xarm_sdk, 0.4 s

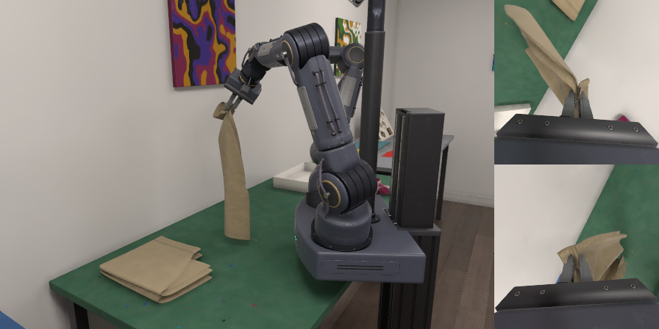R 407 -309 1287, 56 -4 -83, -83 -8 -56, 9. L 398 -200 1285, 53 -41 -74, 83 7 56, 7. Base. Camera 210 1107 1416, 10 -97 -24, -100 -10 -2
right.set_servo_cartesian([406.8, -308.7, 1287.5, -146.0, -4.7, -87.4])
right.set_gripper_position(71)
left.set_servo_cartesian([398.0, -199.6, 1284.6, 143.1, 22.4, 79.1])
left.set_gripper_position(54)
base.move(0.0, 0.0, 0.0)

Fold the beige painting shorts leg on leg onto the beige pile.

right.set_servo_cartesian([451.4, -281.7, 1293.3, -144.9, -4.7, -78.2])
right.set_gripper_position(46)
left.set_servo_cartesian([423.2, -175.2, 1290.6, 141.7, 22.3, 88.1])
left.set_gripper_position(48)
base.move(0.1, 0.1, 0.0)
